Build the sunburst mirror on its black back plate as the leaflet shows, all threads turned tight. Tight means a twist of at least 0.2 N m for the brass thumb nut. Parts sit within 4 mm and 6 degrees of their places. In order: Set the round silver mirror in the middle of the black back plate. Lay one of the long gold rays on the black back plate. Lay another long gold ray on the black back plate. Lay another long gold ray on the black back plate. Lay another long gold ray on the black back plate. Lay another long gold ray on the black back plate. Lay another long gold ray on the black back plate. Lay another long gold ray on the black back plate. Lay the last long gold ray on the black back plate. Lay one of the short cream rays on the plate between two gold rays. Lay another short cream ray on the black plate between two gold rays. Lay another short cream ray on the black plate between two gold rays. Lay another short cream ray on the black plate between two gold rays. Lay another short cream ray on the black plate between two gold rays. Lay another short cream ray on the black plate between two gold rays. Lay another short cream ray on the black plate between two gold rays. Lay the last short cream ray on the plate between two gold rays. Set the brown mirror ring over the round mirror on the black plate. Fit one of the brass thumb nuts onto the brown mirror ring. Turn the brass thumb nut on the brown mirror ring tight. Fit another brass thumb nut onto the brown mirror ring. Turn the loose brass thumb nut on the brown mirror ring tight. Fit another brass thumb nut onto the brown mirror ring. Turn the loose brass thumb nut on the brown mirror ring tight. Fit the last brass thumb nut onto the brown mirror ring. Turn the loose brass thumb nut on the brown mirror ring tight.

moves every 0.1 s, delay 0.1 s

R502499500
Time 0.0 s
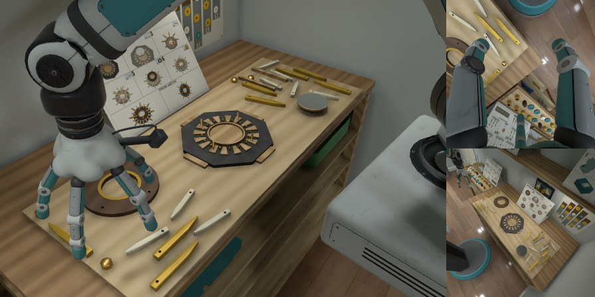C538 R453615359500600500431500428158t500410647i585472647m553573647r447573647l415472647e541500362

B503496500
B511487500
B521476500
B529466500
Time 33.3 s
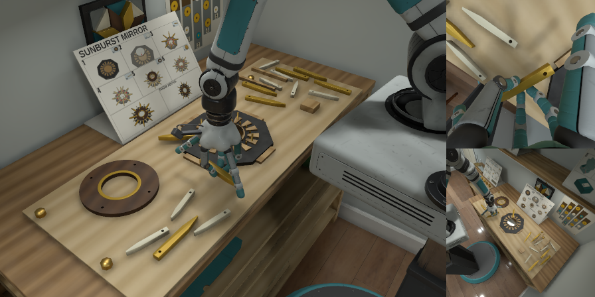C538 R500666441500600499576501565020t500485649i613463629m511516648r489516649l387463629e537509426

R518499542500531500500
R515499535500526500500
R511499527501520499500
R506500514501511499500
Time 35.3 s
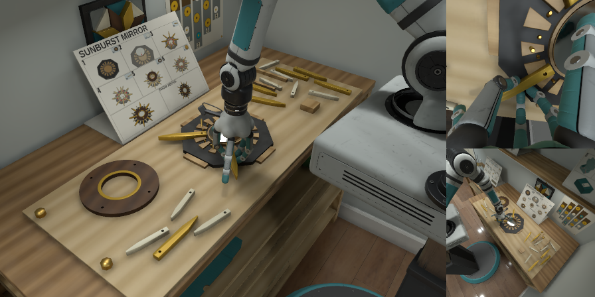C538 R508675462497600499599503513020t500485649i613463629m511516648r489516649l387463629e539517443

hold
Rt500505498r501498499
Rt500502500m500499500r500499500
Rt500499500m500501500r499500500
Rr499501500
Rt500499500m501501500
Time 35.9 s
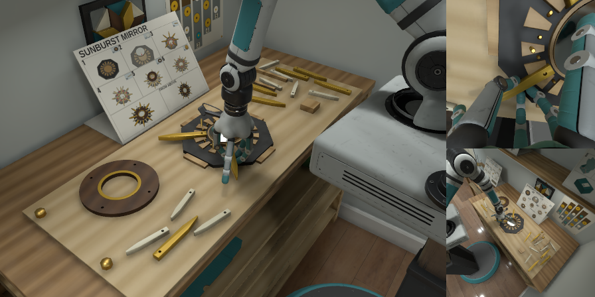C538 R508675462497600499599503513021t500484650i613463629m511516649r489516649l387463629e539517443

R501497500t500499500r499501500
R501488500500499500500t500497500m502502500r498503500
R502479503500497500500t500493499m504504499r497504499
R507477516500493500500t500494498m503503498r498502498
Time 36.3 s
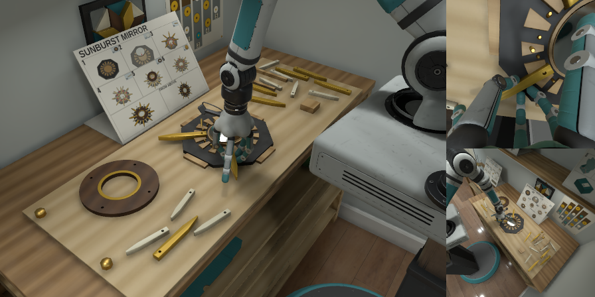C538 R508673463497600499599503514024t500482649i613463629m512517649r488518649l387463629e540515442

R512481531500489500500t500497498m501501499r500500499
R515488541500486500500m499498499r501498499
R517494546500484499500t500501500m499498500
R517498547500484499500t500501500
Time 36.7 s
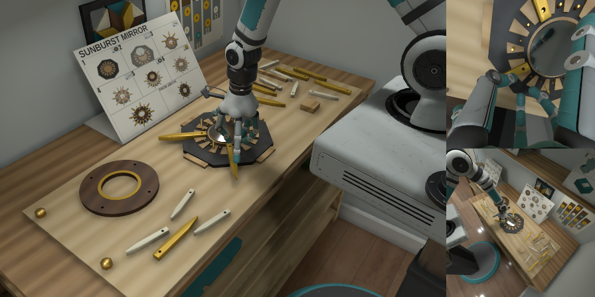C538 R511666472497600499596503526031t500477647i613463629m514520647r487519647l387463629e547511445

R517499547501484500500
R517499547501484500500
R517499547501484499500
R517499547501484499500
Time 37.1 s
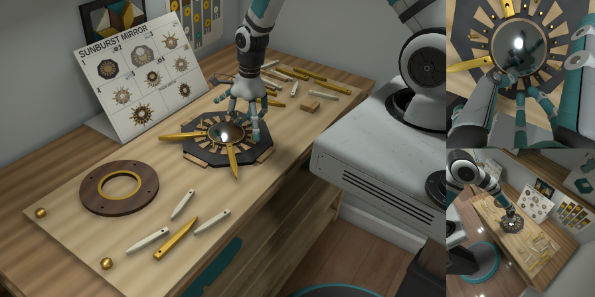C538 R519665495498600498585503552028t500478647i613463629m513518647r487518647l387463629e553515455

R517500546501484500500
R517500546501483500500
R517499546501483500500
R517500547501484500500
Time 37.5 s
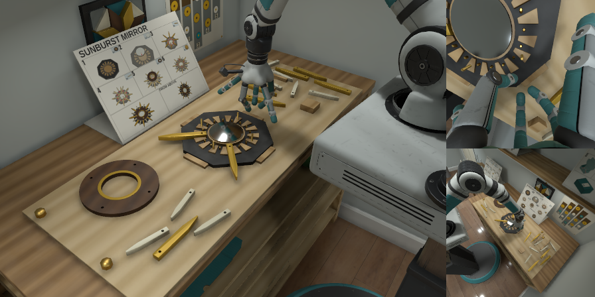C538 R527665516499600498570502572028t500478647i613463629m513518647r487518647l387463629e558521465

R517501546501485499500
R516504544501485499500
R514508540501485500500
R511513530501488500500
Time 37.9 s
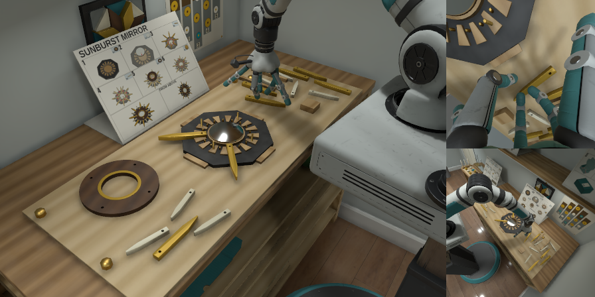C538 R534666537500600499550501586028t500478647i613463629m513518647r487518647l387463629e563530473

R507514518502492500500
R503509507501495500500
hold
hold
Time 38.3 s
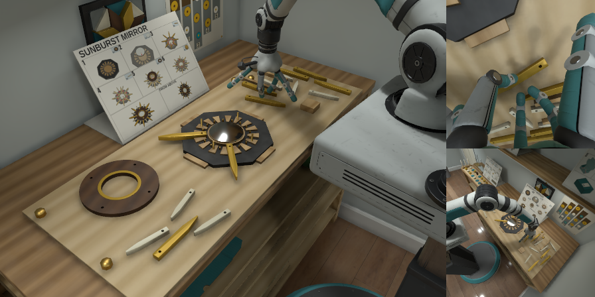C538 R537672546500600499538501592028t500478647i613463629m513518647r487518647l387463629e564538478

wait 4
R500499499
hold
R500499499
hold
hold
R500507499
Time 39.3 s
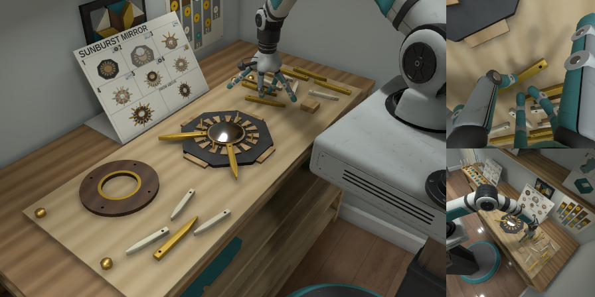C538 R537672546500600499538500593028t500478647i613463629m513518647r487518647l387463629e564538478

R500515499
R500516499
R501512498
R501506498
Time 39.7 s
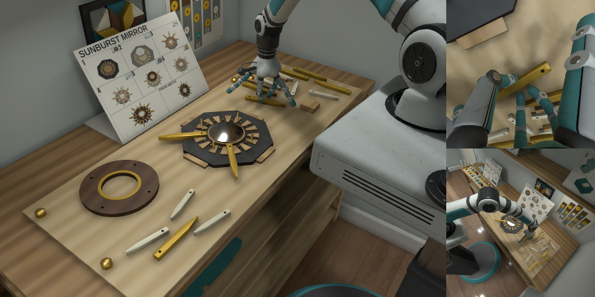C538 R537677546500600499538501593028t500478647i613463629m513518647r487518647l387463629e564542479

hold
hold
Rt500503500m499498500r501498500
Rt500504500
Rt500504500m499498500r501498500
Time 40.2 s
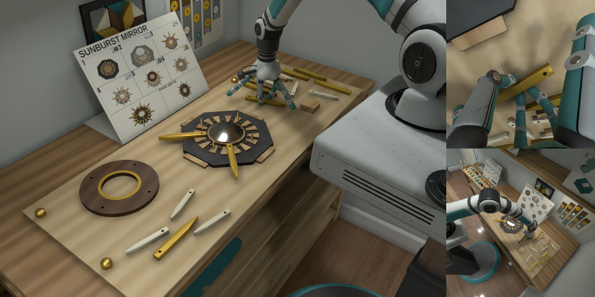C538 R537679546500600499538501593028t500478647i613463629m513518647r487518647l387463629e563543480

Rt500504500m499498500r501498500
Rt500504500m499498500r501498500
Rt500504499m499498500r501498500
Rt500504499m499498500
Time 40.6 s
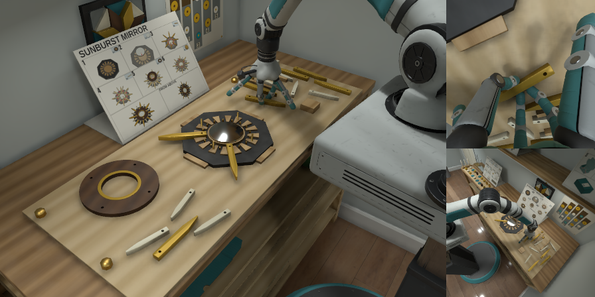C538 R537679546500600499538500593021t500484648i613463629m511516647r489515647l387463629e563543480

Rm498498500r501498500
hold
Rt500504499
Rm499498500
hold
R500498499
R500489497500497500500
R500479492500494500500
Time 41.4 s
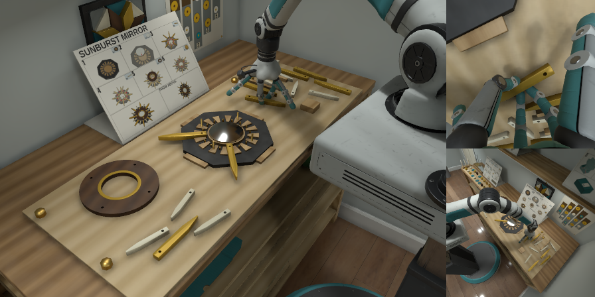C538 R537678545500600499537501593020t500485648i613463629m510516649r489516648l387463629e563543480

R500473480500490500500
R500473467500488500500
R499480457500487500500
R498489451500486500500
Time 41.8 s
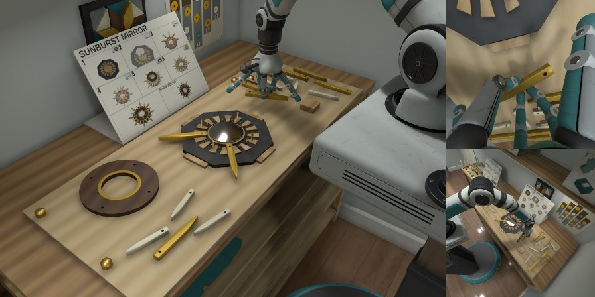C538 R536667535500600500522500598020t500485648i613463629m510516649r489516648l387463629e564530474

R498495449500486500500
R499497449500487500500
R499499450499487500500
R499499453499488500500
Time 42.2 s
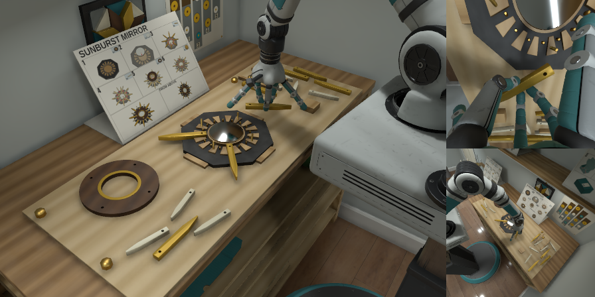C538 R535665513500600501501499600020t500485648i613463629m510516649r489516648l387463629e562518465

R499499462500490500500
R500499472500492500500
R501500484
R500500495499499500500
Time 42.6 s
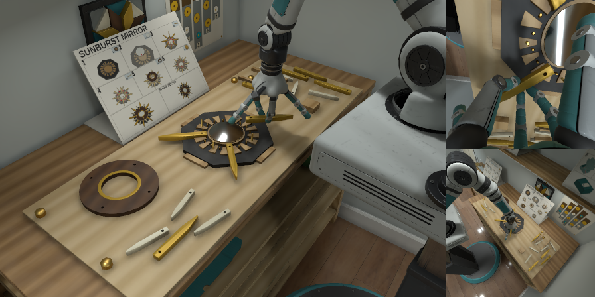C538 R535666498500600501487499599020t500485648i613463629m510516649r489516648l387463629e560513458

R501499500
hold
hold
hold
R501506499
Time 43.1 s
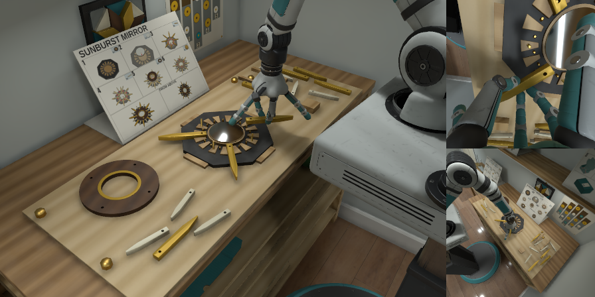C538 R535666497500600500487500599020t500485648i613463629m510516649r489516648l387463629e560512458

R501514499501500501500
R501515500
R501513500
R501509499
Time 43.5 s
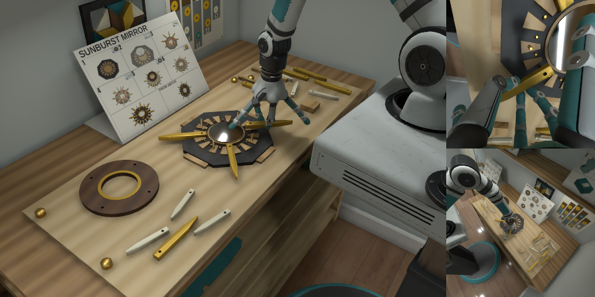C538 R535670497499600501487499599020t500485648i613463629m510516649r489516648l387463629e559516460

R501506499
R501505500
R501505499
R501504499
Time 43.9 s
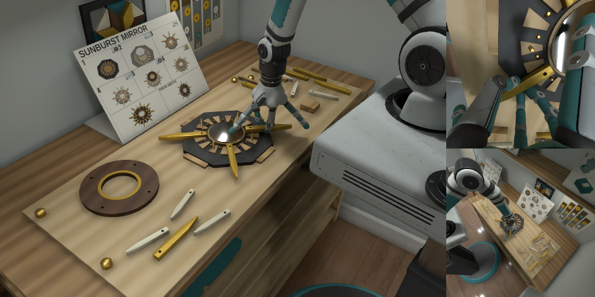C538 R535674497499600501487499599020t500485648i613463629m510516649r489516648l387463629e557518462

R500502500
R500501500
hold
hold
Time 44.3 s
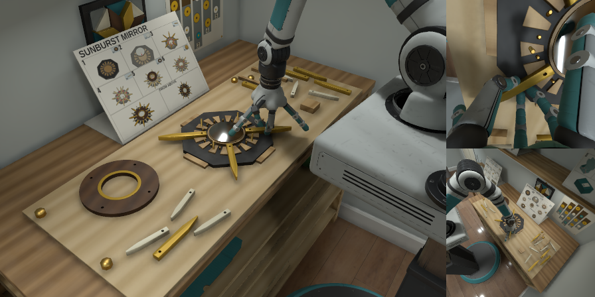C538 R535676497499600501487499599020t500485648i613463629m510516649r489516648l387463629e557519463

Rt500502499r501498499
Rt500501500m500499500r500499500
Rt500499500m500501500r500501500
Rm501501500r499501500
R501499499t500499500
R501497499500499500500t500499500m501501500r499501500
R501488500500498500500t500497500m502503500r498503500
R503479502500495500500t500493499m503504499r497504499
R512477510500487500500t500495499m502501499r498502499
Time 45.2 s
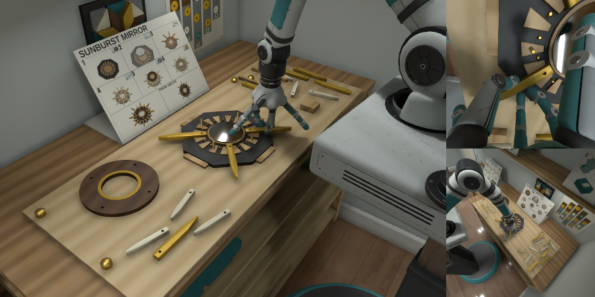C538 R535673497499600501485499599025t500482649i613463629m512518649r488518648l387463629e558518461

R522481521500479500500t500498499m501499499r500500499
R530488530500473500500t500500499m500498499r501498499
R535494534500469500500
R536498535500467500500m499499499
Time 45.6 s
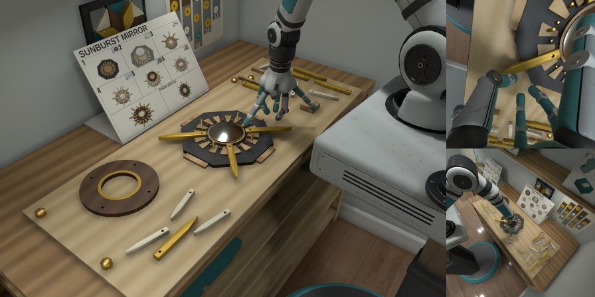C538 R543666506499600501457499590030t500478647i613463629m514519648r486519647l387463629e565513462

R536499535500466499500
R536499536501467499500
R536500535501467500500
R536500535500467500500t500501500
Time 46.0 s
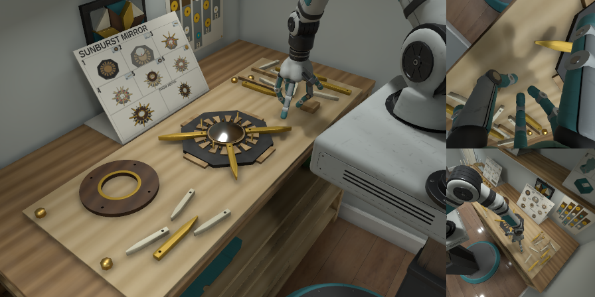C538 R559665522499600500419499558028t500478647i613463629m513518647r487518647l387463629e575517469

R535499535500467499500
R535499535501467499500
R535499534501467500500
R536499535501467500500
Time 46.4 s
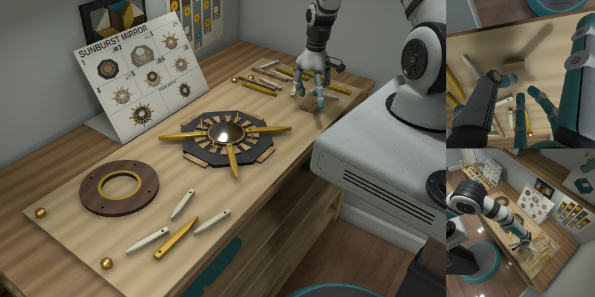C538 R574665538499600499401499511028t500479647i613463629m513518647r487518647l387463629e584523475

R536499535501467500500
R535500534501467499500
R535501534501467499500
R534504533501468500500
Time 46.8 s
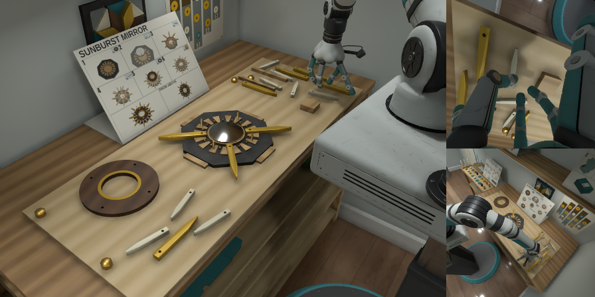C538 R590665553499600499408499462028t500479647i613463629m513518647r487518647l387463629e593531481

R531508530501470500500
R522512522501476500500
R514514513501482500500
R506509505501490500500
